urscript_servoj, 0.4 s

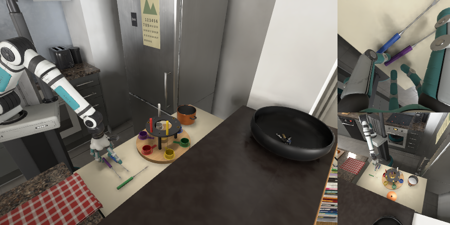R joints -51 36 109 -3 32 128, 391 395 41, 5 2 -100, 26 -96 0, 36, tips 0 -26 146, 113 -36 129, 15 21 146, -15 21 146, -112 -37 130. Torso joints 673. Base. Camera 1188 374 809, -74 39 -55, 47 88 0
servoj([-0.8847, 0.6269, 1.9043, -0.0490, 0.5647, 2.2289])
rq_move(197)
set_thumb([0.000, -0.026, 0.146])
set_index([0.113, -0.036, 0.129])
set_middle([0.015, 0.021, 0.146])
set_ring([-0.015, 0.021, 0.146])
set_little([-0.112, -0.037, 0.130])
set_torso([0.673])
set_base([0.000, 0.000, 0.0000])

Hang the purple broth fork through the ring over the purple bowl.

servoj([-0.8821, 0.6399, 1.8985, -0.0482, 0.5587, 2.2172])
rq_move(202)
set_thumb([0.000, -0.024, 0.146])
set_middle([0.013, 0.019, 0.146])
set_ring([-0.014, 0.019, 0.146])
set_little([-0.112, -0.036, 0.130])
